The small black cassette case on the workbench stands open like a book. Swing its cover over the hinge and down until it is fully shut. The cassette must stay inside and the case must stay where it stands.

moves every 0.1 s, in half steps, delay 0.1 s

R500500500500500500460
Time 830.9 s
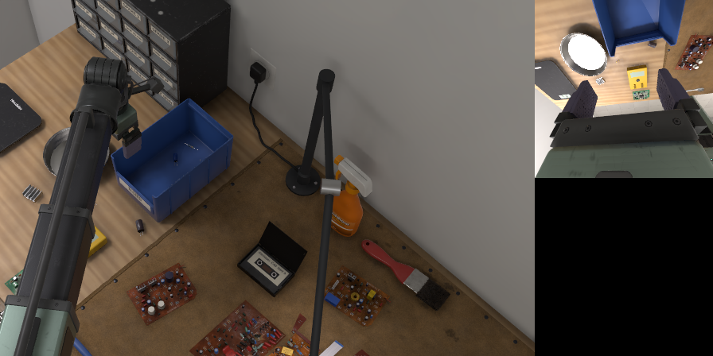C558 R442816469500600500572500430094e440767444

R515500491496500496460
R540500480491498489460
R570498469486496482500
R591494459480494476500
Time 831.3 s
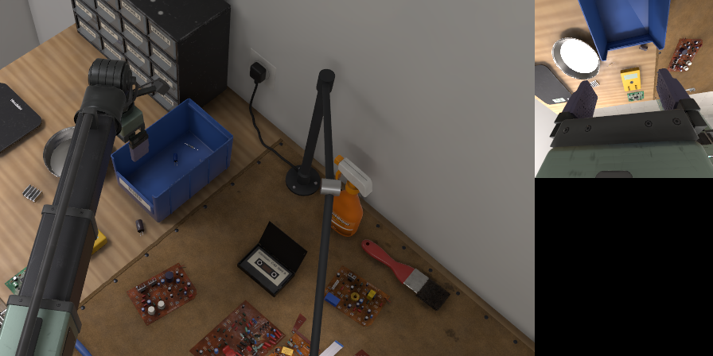C558 R448816466505600496572493431091e441767444

R599490454479494474460
R601486454479494474460
R603482456479494472460
R603478456477494471460
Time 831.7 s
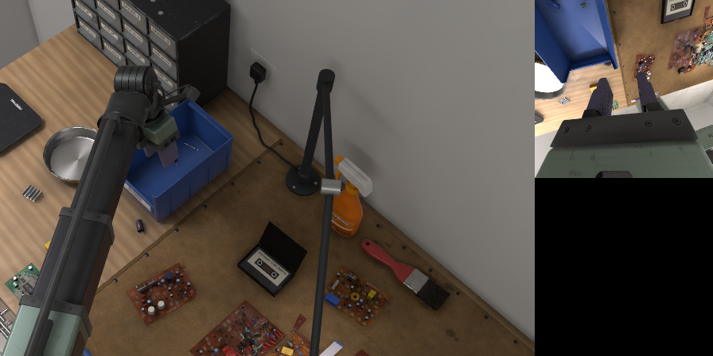C558 R469814456524595481572469438033e452767441

R601474458477494471500
R601470460477494470500
R601466460477494470500
R600462462477494471500
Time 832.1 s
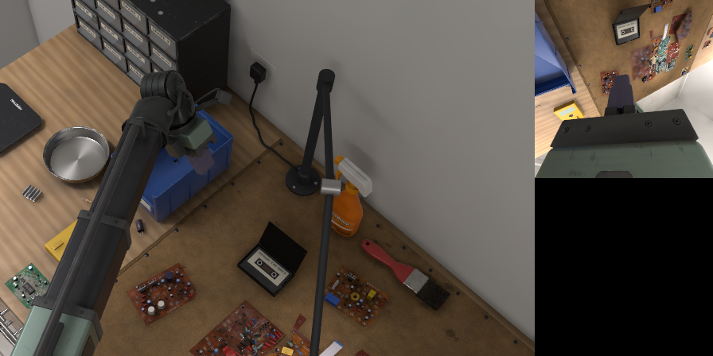C558 R491808447545583468565445448000e462767439

R598460464477494471500
R596456466477494470500
R587456471479494472500
R568464479482494478500
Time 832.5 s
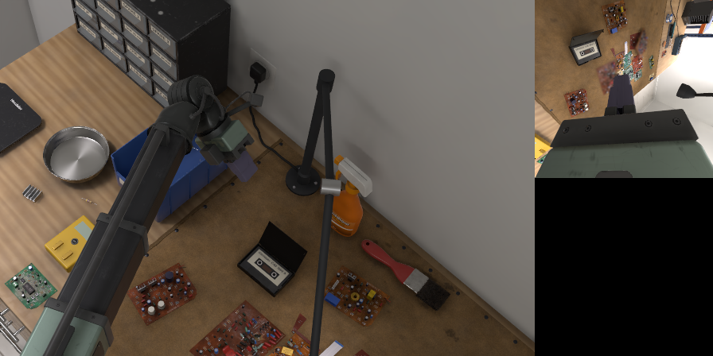C558 R512800439562566457554425462000e473767437

R544476486489496485500
R519488494
R504496498498500498500
hold
